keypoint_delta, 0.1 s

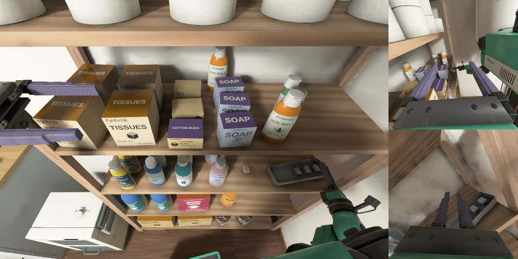R 503 589 317, 19 9 98, 71 67 -21, 18. L -169 171 188, 99 7 8, 8 7 -99, 80. Camera 734, 0 75 66, 100 0 0

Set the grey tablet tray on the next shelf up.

R501509518536519493533517481 L500500500500500500500500500
